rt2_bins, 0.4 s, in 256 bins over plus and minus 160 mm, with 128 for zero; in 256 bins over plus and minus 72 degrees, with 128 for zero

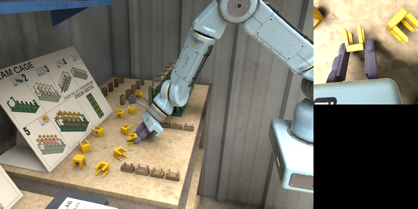R 640 159 32, 60 38 -71, 53 -85 0, 27. Base. Camera 376 880 468, 24 -89 -39, -97 -26 0

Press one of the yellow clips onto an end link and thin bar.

0 128 128 128 128 128 128 254 128 128 128
